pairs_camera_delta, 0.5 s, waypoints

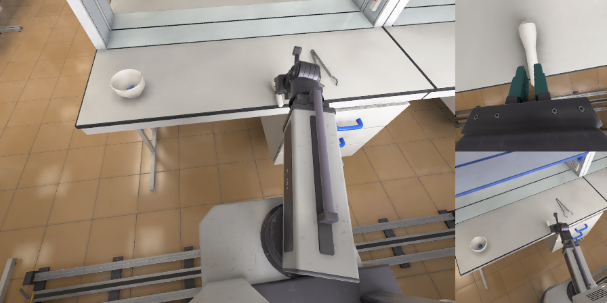R 204 -231 747, -5 -10 99, 100 -7 4, 13. Camera 616, 0 -48 -88

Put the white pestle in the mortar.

position x=+0 y=+2 z=+1 rotation rx=-0.6 ry=+0.0 rz=+0.0 grip=+41
